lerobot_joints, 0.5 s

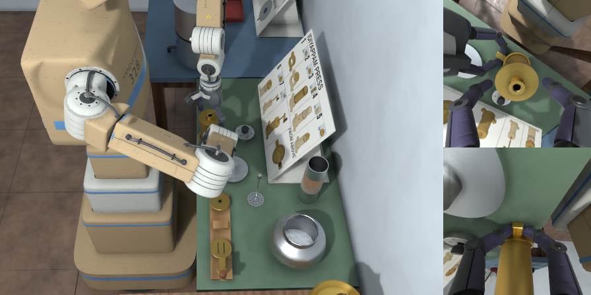R joints 79 26 -120 105 -28 -8 -25, 305 -61 16, -3 52 -85, -100 -7 0, 13, tips 0 -15 146, 0 15 146. L joints 98 -14 -105 89 -73 7 139, 302 -9 117, 0 0 -100, -58 81 0, 80, tips 0 49 146, 0 -48 147. Torso joints 501. Base. Camera 277 -942 1219, 4 59 -80, 100 -3 3
{"right_j1.pos": 79.2, "right_j2.pos": 26.2, "right_j3.pos": -119.8, "right_j4.pos": 105.1, "right_j5.pos": -28.0, "right_j6.pos": -7.9, "right_j7.pos": -25.0, "right_grip.pos": 10, "right_thumb_x.pos": 0.0, "right_thumb_y.pos": -14.8, "right_thumb_z.pos": 145.8, "right_index_x.pos": 0.0, "right_index_y.pos": 15.0, "right_index_z.pos": 146.1, "left_j1.pos": 97.7, "left_j2.pos": -13.6, "left_j3.pos": -105.4, "left_j4.pos": 89.4, "left_j5.pos": -73.3, "left_j6.pos": 6.5, "left_j7.pos": 138.7, "left_grip.pos": 64, "left_thumb_x.pos": 0.0, "left_thumb_y.pos": 48.9, "left_thumb_z.pos": 146.1, "left_index_x.pos": 0.0, "left_index_y.pos": -48.0, "left_index_z.pos": 146.7, "t1.pos": 500.9, "forward.pos": 0.0, "left.pos": 0.0, "turn_left.pos": 0.0}

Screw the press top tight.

{"right_j1.pos": 79.2, "right_j2.pos": 26.2, "right_j3.pos": -119.8, "right_j4.pos": 105.0, "right_j5.pos": -28.0, "right_j6.pos": -7.8, "right_j7.pos": -25.0, "right_grip.pos": 0, "right_thumb_x.pos": 0.0, "right_thumb_y.pos": -7.7, "right_thumb_z.pos": 143.2, "right_index_x.pos": 0.0, "right_index_y.pos": 4.0, "right_index_z.pos": 142.2, "left_j1.pos": 98.2, "left_j2.pos": -13.7, "left_j3.pos": -106.1, "left_j4.pos": 89.8, "left_j5.pos": -72.3, "left_j6.pos": 6.7, "left_j7.pos": 132.4, "left_grip.pos": 40, "left_thumb_x.pos": 0.0, "left_thumb_y.pos": 33.9, "left_thumb_z.pos": 145.3, "left_index_x.pos": 0.0, "left_index_y.pos": -27.3, "left_index_z.pos": 144.8, "t1.pos": 500.9, "forward.pos": 0.2, "left.pos": 0.1, "turn_left.pos": 0.0}
